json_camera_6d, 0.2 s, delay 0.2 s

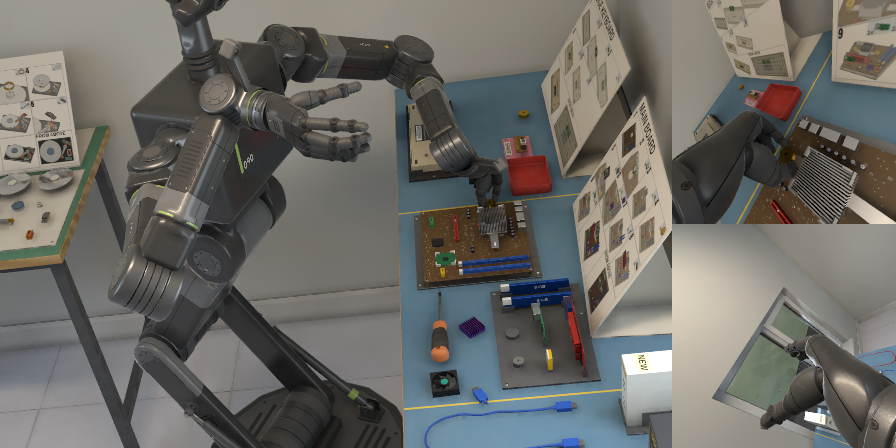R 30 -167 1550, 98 -17 -5, 7 63 -78, 96, tips 15 -12 123, 21 106 124, 4 106 125, -13 107 122, -28 104 102. L 336 -49 2336, 16 80 58, -57 56 -61, 13, tips 15 -27 124, 15 -66 126, 7 -44 74, -9 -40 66, -21 -39 59. Base. Camera 1435, -16 -79 -59
{"right": {"position": [0.030, -0.167, 1.550], "rotation": [-0.162, -0.761, -0.628, 0.068, 0.626, -0.776], "gripper": 0.096, "thumb": [0.015, -0.012, 0.123], "index": [0.021, 0.106, 0.124], "middle": [0.004, 0.106, 0.125], "ring": [-0.013, 0.107, 0.122], "little": [-0.028, 0.104, 0.102]}, "left": {"position": [0.336, -0.049, 2.336], "rotation": [0.809, 0.230, -0.542, -0.566, 0.556, -0.609], "gripper": 0.013, "thumb": [0.015, -0.027, 0.124], "index": [0.015, -0.066, 0.126], "middle": [0.007, -0.044, 0.074], "ring": [-0.009, -0.040, 0.066], "little": [-0.021, -0.039, 0.059]}, "base": [0.000, 0.000, 0.000]}

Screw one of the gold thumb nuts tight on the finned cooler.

{"right": {"position": [0.030, -0.167, 1.550], "rotation": [-0.161, -0.762, -0.628, 0.068, 0.626, -0.777], "gripper": 0.096, "thumb": [0.015, -0.012, 0.123], "index": [0.021, 0.106, 0.124], "middle": [0.004, 0.106, 0.125], "ring": [-0.013, 0.107, 0.122], "little": [-0.028, 0.104, 0.102]}, "left": {"position": [0.336, -0.050, 2.338], "rotation": [0.579, 0.402, -0.709, -0.800, 0.449, -0.399], "gripper": 0.000, "thumb": [0.016, -0.040, 0.120], "index": [0.017, -0.052, 0.121], "middle": [0.007, -0.044, 0.071], "ring": [-0.009, -0.040, 0.063], "little": [-0.021, -0.040, 0.057]}, "base": [0.000, 0.000, 0.000]}
